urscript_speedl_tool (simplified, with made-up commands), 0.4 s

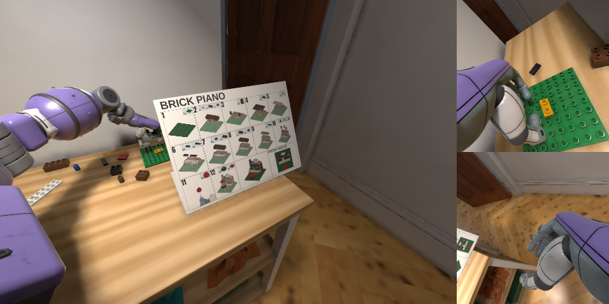R 475 127 42, -75 56 35, 64 48 59, 37, tips 15 21 124, 24 73 125, 6 72 125, -10 40 66. L -289 362 565, 0 100 0, -75 -1 -66, 16, tips 17 -25 106, 17 -68 108, 6 -44 72, -10 -41 65. Base. Head 35 35. Camera 398, 0 57 82, 100 0 0

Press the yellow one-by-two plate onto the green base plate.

right: speedl(in_tool([0.000, 0.000, 0.000, 0.00, 0.00, 0.00]), a=5)
right: rq_move(157)
right: set_thumb([0.000, 0.000, 0.000])
right: set_index([0.000, 0.000, 0.000])
right: set_middle([0.000, 0.000, 0.000])
right: set_ring([0.000, 0.000, 0.000])
left: speedl(in_tool([0.004, -0.001, 0.005, 0.02, -0.14, 0.02]), a=5)
left: rq_move(212)
left: set_thumb([0.000, 0.000, 0.000])
left: set_index([0.000, 0.000, 0.000])
left: set_middle([0.000, 0.002, 0.005])
left: set_ring([0.000, 0.000, 0.000])
set_base([0.000, 0.000, 0.000])
set_head([0.00, 0.00])
